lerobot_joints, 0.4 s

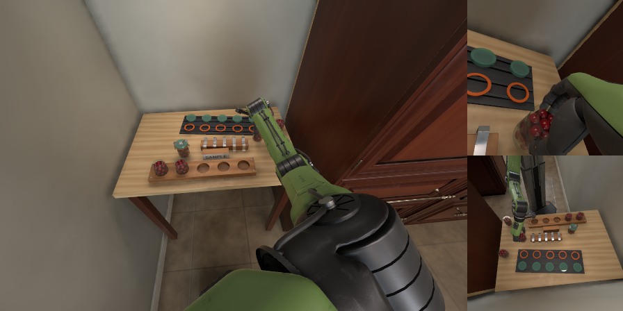R joints 33 33 65 -77 50, 582 -522 103, 0 1 -100, 45 -89 -1, 49, tips 15 14 125, 24 78 125, 6 78 125, -10 40 60. Torso joints 808. Base. Camera 114 -45 698, 52 -36 -77, -57 -82 0
{"j1.pos": 33.0, "j2.pos": 33.1, "j3.pos": 65.1, "j4.pos": -77.4, "j5.pos": 50.1, "grip.pos": 51, "thumb_x.pos": 15.4, "thumb_y.pos": 13.9, "thumb_z.pos": 124.6, "index_x.pos": 24.1, "index_y.pos": 77.6, "index_z.pos": 125.1, "middle_x.pos": 6.4, "middle_y.pos": 77.7, "middle_z.pos": 125.0, "ring_x.pos": -9.8, "ring_y.pos": 40.3, "ring_z.pos": 60.2, "t1.pos": 808.1, "forward.pos": 0.0, "left.pos": 0.0, "turn_left.pos": 0.0}

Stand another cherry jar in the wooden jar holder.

{"j1.pos": 29.5, "j2.pos": 29.1, "j3.pos": 84.0, "j4.pos": -89.0, "j5.pos": 45.2, "grip.pos": 36, "thumb_x.pos": 17.0, "thumb_y.pos": 35.6, "thumb_z.pos": 120.6, "index_x.pos": 22.8, "index_y.pos": 66.4, "index_z.pos": 123.3, "middle_x.pos": 6.3, "middle_y.pos": 65.7, "middle_z.pos": 122.0, "ring_x.pos": -9.8, "ring_y.pos": 41.4, "ring_z.pos": 57.1, "t1.pos": 808.2, "forward.pos": 0.0, "left.pos": 0.0, "turn_left.pos": 0.0}
